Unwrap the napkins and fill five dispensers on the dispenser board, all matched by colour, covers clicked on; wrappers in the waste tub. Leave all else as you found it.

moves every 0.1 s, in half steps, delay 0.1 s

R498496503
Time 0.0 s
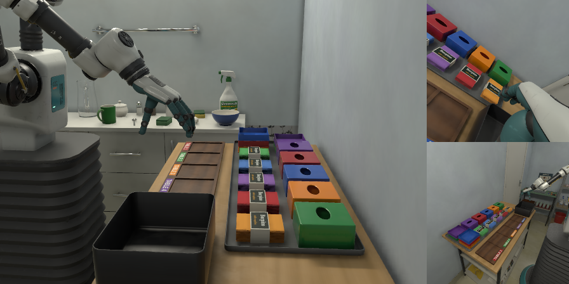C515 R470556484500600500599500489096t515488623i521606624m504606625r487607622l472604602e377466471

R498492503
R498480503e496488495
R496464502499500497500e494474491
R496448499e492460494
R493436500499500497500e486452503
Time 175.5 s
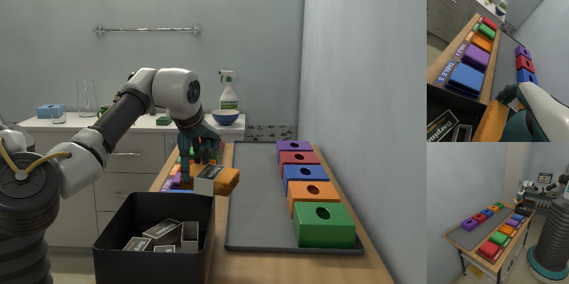C515 R488573460501600500533500594073t515500624i524588625m506589625r490543556l478541551e431553382

hold
R497496501500502500500 B495502500
B483506500
B468512500
B456518499
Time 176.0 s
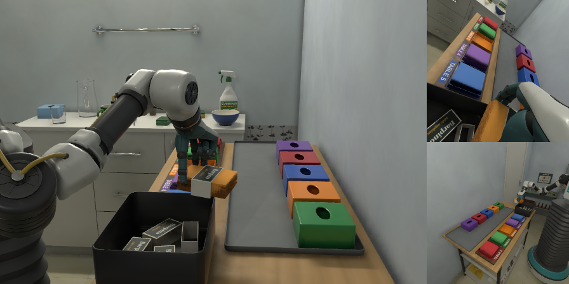C515 R485574459500600500534500594073t515500624i524588625m506589625r490543556l478541551e428552381

B448521499
B445522499
B449520500
B458517499
B472511500
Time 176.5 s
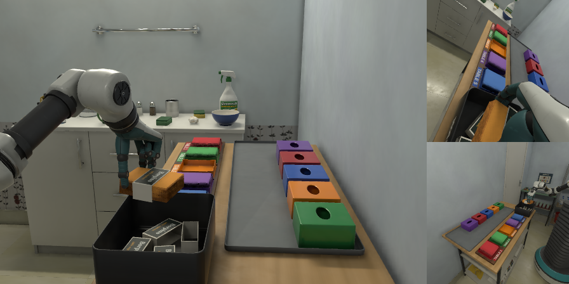C515 R455572452501600500534500594073t515500624i524588625m506589625r490543556l478541551e401552375

B488505500
R512504508
hold
hold
hold
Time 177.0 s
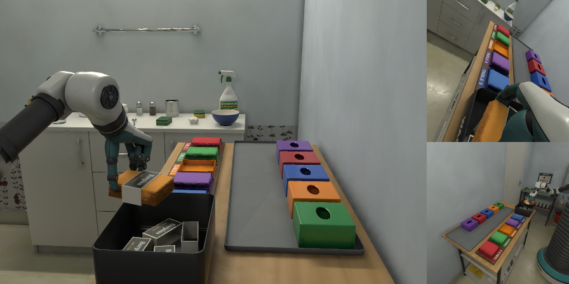C515 R452573451500600500535500594073t515500624i524588625m506589625r490543556l478541551e394553374

hold
hold
hold
hold
hold
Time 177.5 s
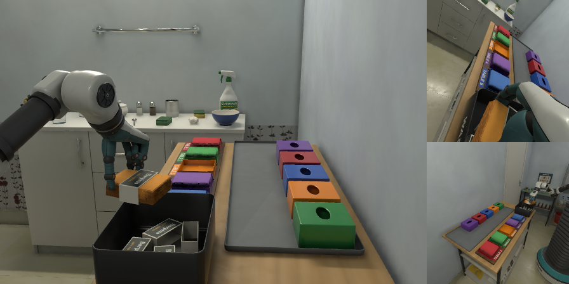C515 R451573451500600500534500594073t515500624i524588625m506589625r490543556l478541551e394553373

hold
hold
hold
R501498503504500512500
R503498502508500527500
R507500500514500541500
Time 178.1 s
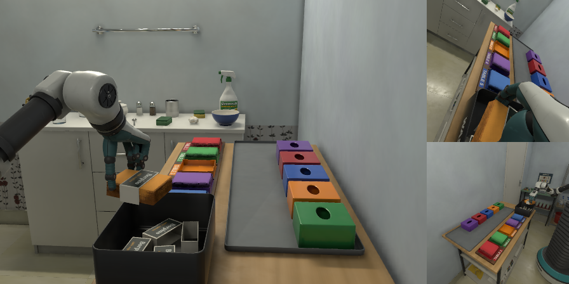C515 R451573451497600501534500594073t515500624i524588625m506589625r490543556l478541551e394552373

R509500501517500547500
R509500501518500548500
R506498502517500550500
R504500501517500550500
R503500499517500547500
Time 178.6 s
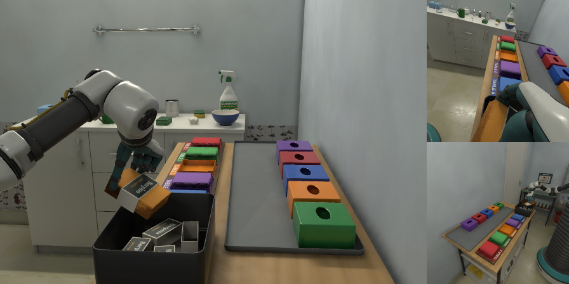C515 R452573451459590515534500594073t515500624i524588625m506589625r490543556l478541551e401550378

R503500499515500539500
R501500498510500528500
R500498500504500515500
hold
hold
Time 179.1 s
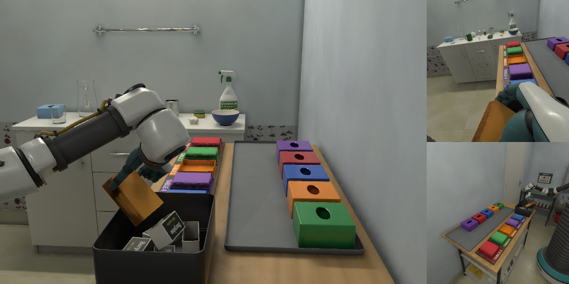C515 R452573451433571524534500594073t515500624i524588625m506589625r490543556l478541551e405550385

hold
hold
hold
R497498501
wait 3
R494496501494500484500
R492494504489500466500
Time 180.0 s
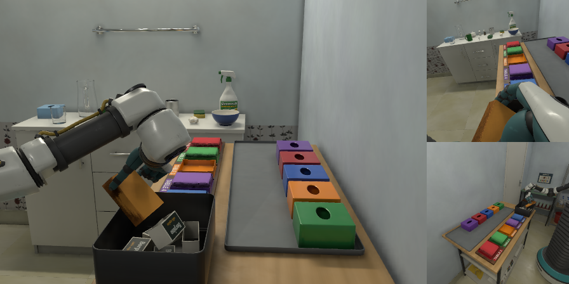C515 R452573451434571524534500594073t515500624i524588625m506589625r490543556l478541551e405551385

R492492509485500451500
R493496522481502446500
R502506552481502446500
R511516584483504453500
R519520604485506458500
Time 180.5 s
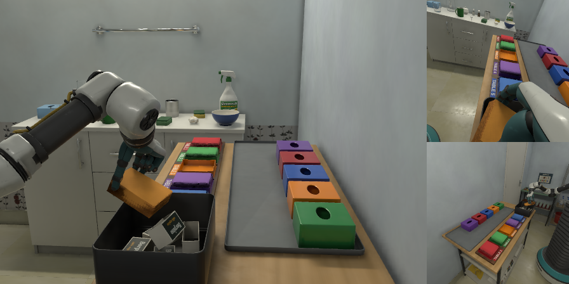C515 R453575455467594512535500594073t515500624i524588625m506589625r490543556l478541551e400555384

R521522608484508463500
R518518596485508468500
R511514577489506473500
R504508544492502483500
hold
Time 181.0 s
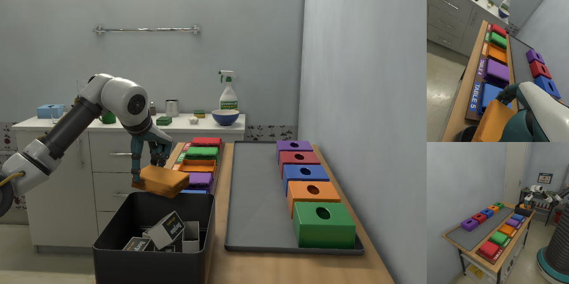C515 R459580479497600501541500591073t515500624i524588625m506589625r490543556l478541551e391570424

R499498502
hold
hold
hold
B503501503
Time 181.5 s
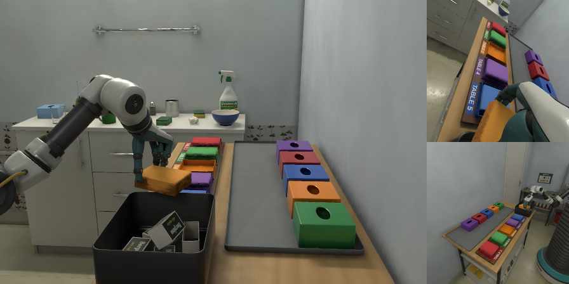C515 R460581481500600500541501591073t515500624i524588625m506589625r490543556l478541551e390570429

R497496501 B510502509
B519503516
B527504523
B534506529
B539507534
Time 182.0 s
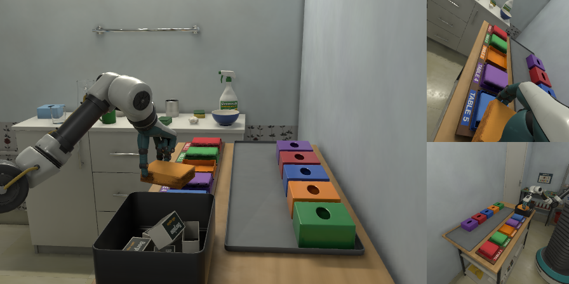C515 R463580491500600500537500593073t515500624i524588625m506589625r490543556l478541551e396570436

B543508539
B547509542
B548510543
B549510543
B548510543
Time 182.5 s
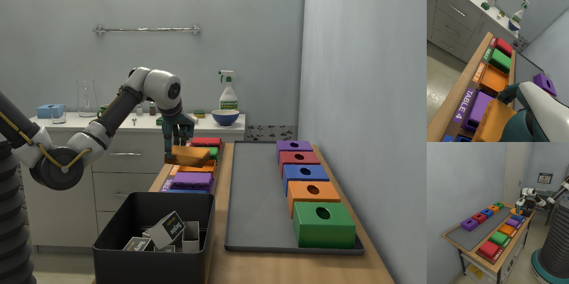C515 R472581528500600500524500597073t515500624i524588625m506589625r490543556l478541551e412570464

B545509540
B541508537
B535506532
B529505526
B522504519
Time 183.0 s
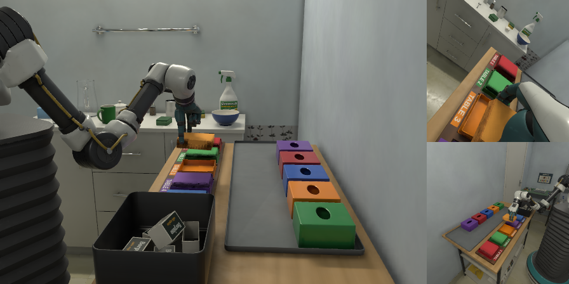C515 R475581566500600499510501599073t515500624i524588625m506589625r490543556l478541551e425570494

B514502512
B506501505
hold
hold
hold
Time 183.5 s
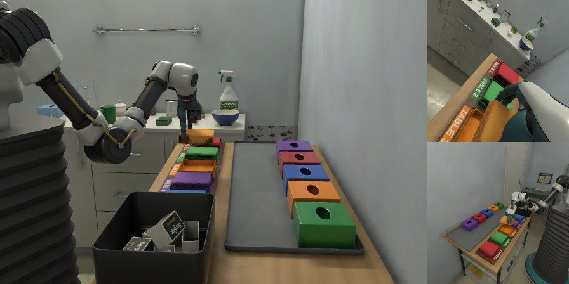C515 R475581577500600499506501600073t515500624i523588625m506589625r490543556l478541551e428570502

hold
hold
R498520499
R499544494501500503500
R498564492
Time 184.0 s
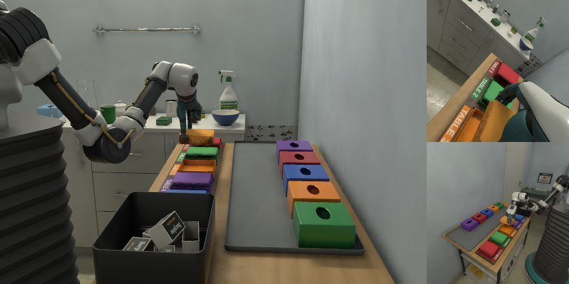C515 R475582577500600500506500600073t515500624i523588625m506589625r490543556l478541551e428571502

R500568493501500503500
R498562496501500503500
R498548499
R497524501
hold
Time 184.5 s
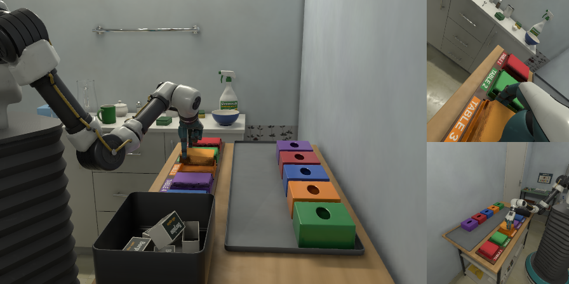C515 R476598575497600500506500600073t515500624i523588625m506589625r490543556l478541551e425573497

hold
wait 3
R497494501
hold
hold
hold
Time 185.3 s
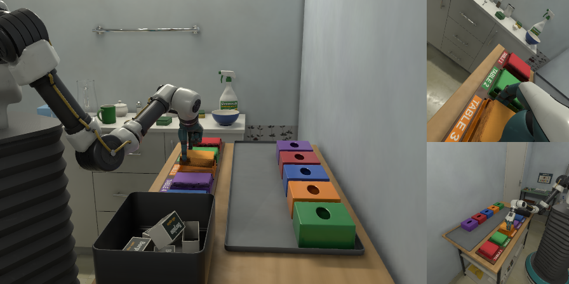C515 R476599576497600500506500600073t515500624i523588625m506589625r490543556l478541551e425574497

R497504498
R496512495
R496518495
R499516497498502499500
R503512499
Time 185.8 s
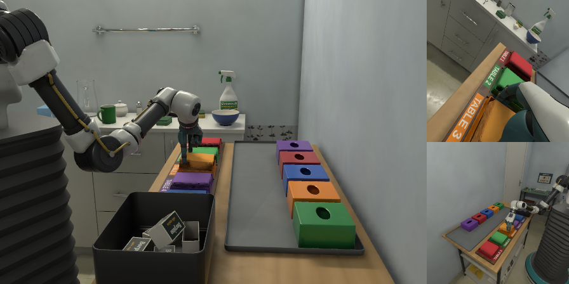C515 R475602575497600500506500600073t515500624i523588625m506589625r490543556l478541551e424574496

R506506499
R503508499499500497500
R496510499500498493500
hold
R493500500
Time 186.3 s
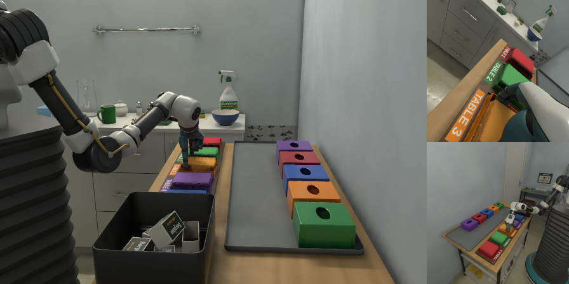C515 R476606575500600499506501600073t515500624i523588625m506589625r490543556l478541551e423575496

hold
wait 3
R498496499t501507501i500498501m500499500r500499502l500499501
Rt501499501i500506501m500506500r500498507l501498505
Rt500494500i500511500m500510500l500499506
Rt500494500i500510500m500509500l500499505
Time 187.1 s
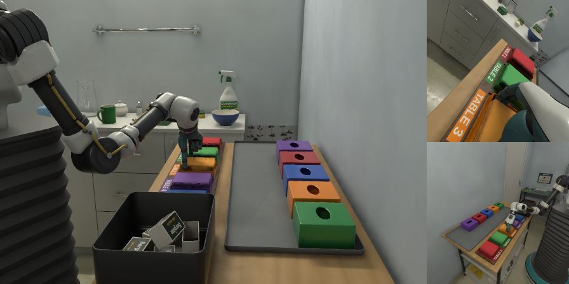C515 R476606575500600499506501600077t515499625i524591626m506592626r490542558l478540552e423575496

Ri500506499r500500502
R498490499t500499500i500501500m500502500r500500502l500500502
R498462499500502500500
R506436492500506500500r500500502l501500502
R527436467500514500500
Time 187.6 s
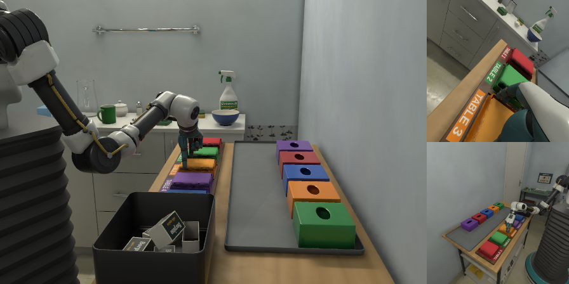C515 R476603575500600499507501600092t515494625i524600626m506600626r490541564l478540558e423575496

R547454437500524500500r500499501
R563476417500534500500r500499501
R570488410500538500500
R573496409500538500500
R573496409500538500500
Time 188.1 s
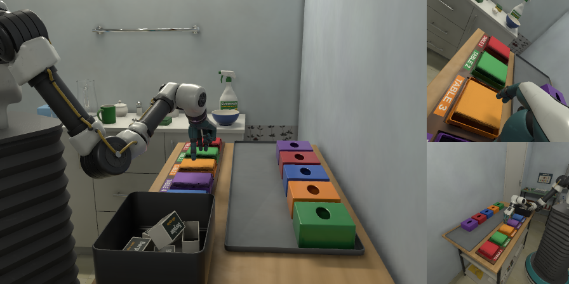C515 R489594559500600499529501596091t515494625i524600626m506600626r490540566l479539559e434572479

R570496410500538500500
R571496408500538500500
R573498409501538498500
R572498411499538497500
R573496409498538499500
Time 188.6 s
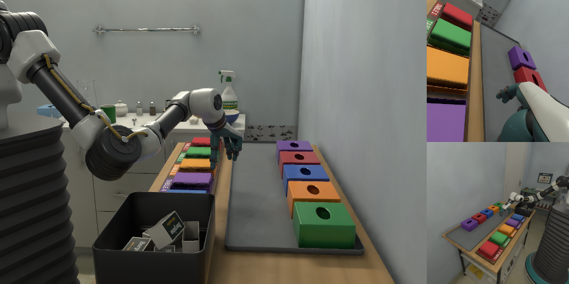C515 R508594535500600500560500580091t515494625i524600626m506600626r490540566l479539559e445559453

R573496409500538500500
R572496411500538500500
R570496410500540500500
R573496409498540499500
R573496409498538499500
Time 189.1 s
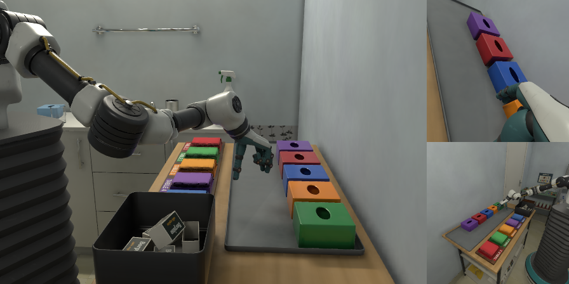C515 R527594511499600500583501555091t515494625i524600626m506600626r490540566l479539559e453539437

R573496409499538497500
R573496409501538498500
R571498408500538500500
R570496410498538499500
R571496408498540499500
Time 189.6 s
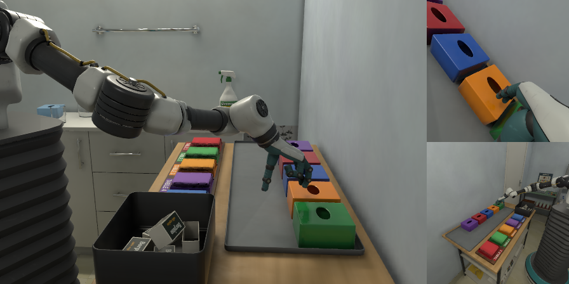C515 R546594487500600500597500524091t515494625i524600626m506600626r490540566l479539559e456531435

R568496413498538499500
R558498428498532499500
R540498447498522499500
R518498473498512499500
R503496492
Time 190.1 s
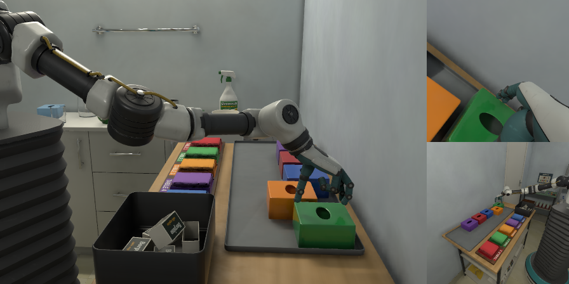C515 R562594467500600501600500495091t515494625i524600626m506600626r490540566l479539559e459538446

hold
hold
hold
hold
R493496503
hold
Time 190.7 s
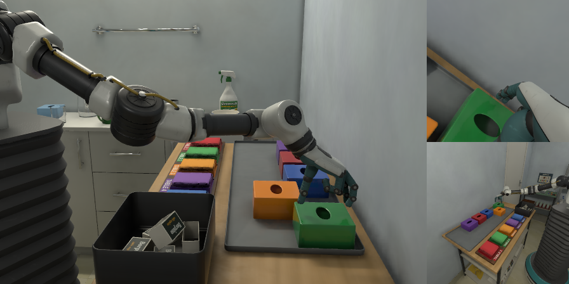C515 R563594465500600500600500493091t515494625i524600626m506600626r490540566l479539559e459538448

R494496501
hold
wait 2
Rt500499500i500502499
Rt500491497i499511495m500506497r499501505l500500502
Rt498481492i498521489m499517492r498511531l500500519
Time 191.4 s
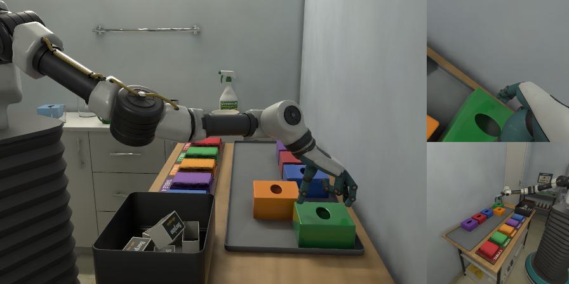C515 R563594466500600500600500493093t515493625i524601625m506601626r490540566l479539559e459538447

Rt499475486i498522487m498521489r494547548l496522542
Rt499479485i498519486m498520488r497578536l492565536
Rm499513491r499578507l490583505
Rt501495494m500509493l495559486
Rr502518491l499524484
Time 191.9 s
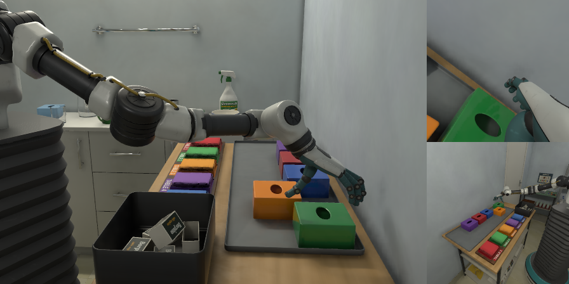C515 R563594466500600500600500493096t514465608i521629608m504627611r487620611l470611597e459538447

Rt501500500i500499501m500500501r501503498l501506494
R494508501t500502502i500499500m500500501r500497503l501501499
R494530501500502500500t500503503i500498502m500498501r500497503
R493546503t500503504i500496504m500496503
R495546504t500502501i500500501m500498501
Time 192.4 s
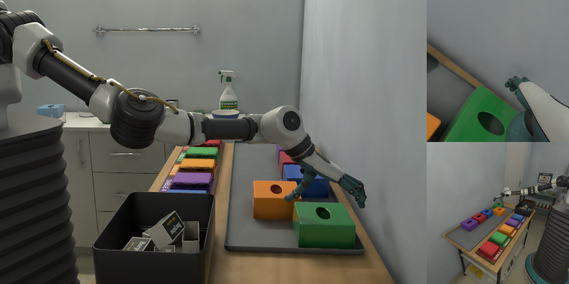C515 R563598466500600500600500492096t515466609i521628608m504628610r488626608l471621588e459540449

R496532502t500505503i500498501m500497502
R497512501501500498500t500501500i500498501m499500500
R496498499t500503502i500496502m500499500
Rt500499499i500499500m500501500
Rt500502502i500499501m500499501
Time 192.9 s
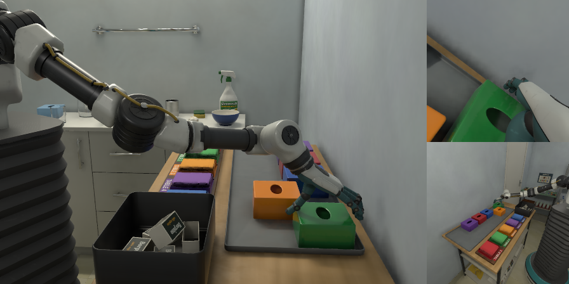C515 R563604466500600500600500492096t515470611i521624611m504626612r488626609l471621588e458544454

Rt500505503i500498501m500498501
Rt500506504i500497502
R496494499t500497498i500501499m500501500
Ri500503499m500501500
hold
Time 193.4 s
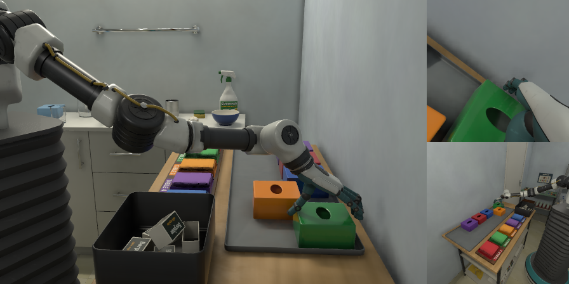C515 R563604466500600500600500492096t515472613i521623612m504625613r488626609l471621588e458544454

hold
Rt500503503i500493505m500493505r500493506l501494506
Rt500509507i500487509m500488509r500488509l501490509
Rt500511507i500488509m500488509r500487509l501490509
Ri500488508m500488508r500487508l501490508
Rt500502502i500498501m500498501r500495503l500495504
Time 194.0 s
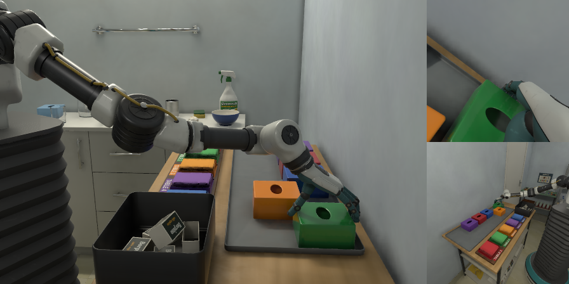C515 R563604466500600500600500492096t515476617i521616619m504615620r488616617l472612596e458544454

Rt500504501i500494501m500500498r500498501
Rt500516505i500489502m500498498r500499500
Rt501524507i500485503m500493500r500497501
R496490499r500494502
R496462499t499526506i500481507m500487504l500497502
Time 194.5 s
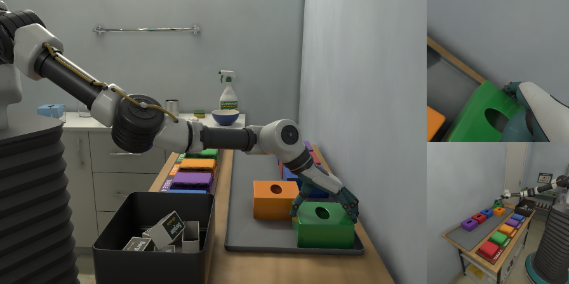C515 R563604466501600500600499492096t516480618i521613620m504613621r488613619l472606601e458544454

R496432502
R495408504t497526506
R487408516i500480506
R473428544
R456456576
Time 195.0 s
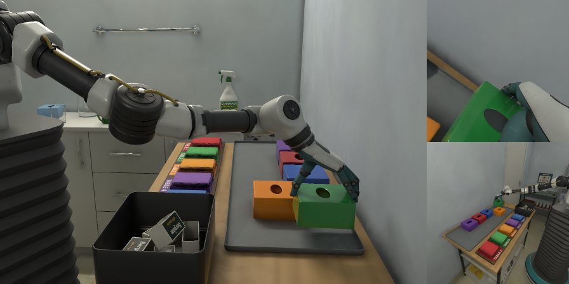C515 R562589467501600500600499492096t516480619i521612621m504611623r487611620l472603603e459535444

R448480595
R447490604t496526505i500481505r501495501
R446496606
R446496606
R444496605
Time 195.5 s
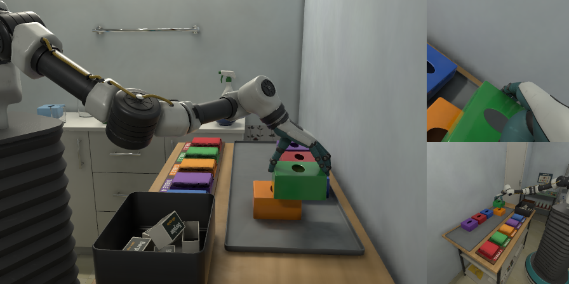C515 R551583491501600500600499492096t516480619i521613621m504612622r488612619l472603603e457541447

R444496605
R447496604
R447498604499500502500t496524505m501486503
R446498606
R444498605
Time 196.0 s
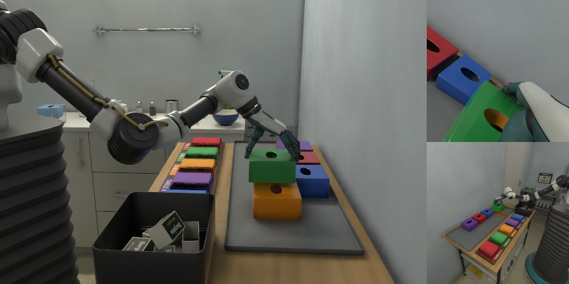C515 R538583518500600500600500492096t515481620i521613620m504612622r488612619l472603603e452557471

R445496603
R447496601
R445496603
R445496603
R445496603
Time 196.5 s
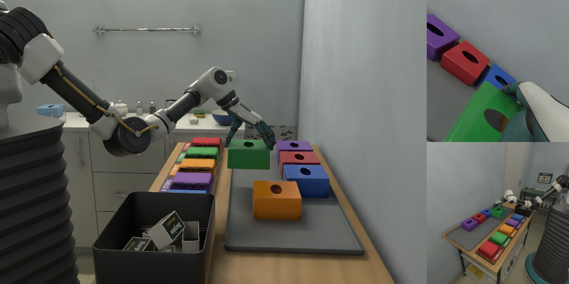C515 R525583545500600500600500492096t515480619i521613621m504612623r488612619l472603603e442563498

R447496601
R447496601
R448496600
R454496583
R464496560
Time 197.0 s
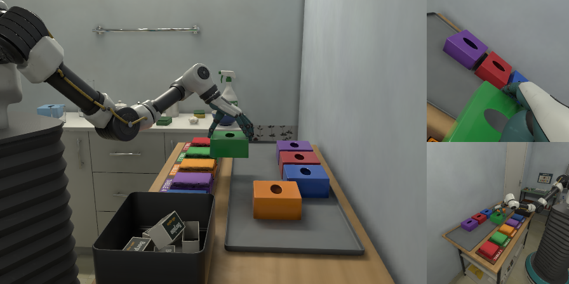C515 R512583572500600500600500492096t515480619i521613621m504612623r488612619l472603603e431559521

R482496531
hold
Rt498524505i499481506
hold
hold
